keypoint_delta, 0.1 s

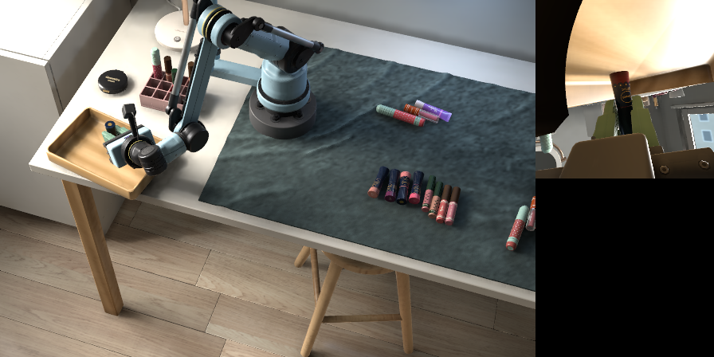R -329 1275 1119, -53 46 71, -81 0 -59, 19. Camera 1327, 1 79 62, 100 -1 0

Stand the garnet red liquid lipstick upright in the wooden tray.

R500501500517500512483500487
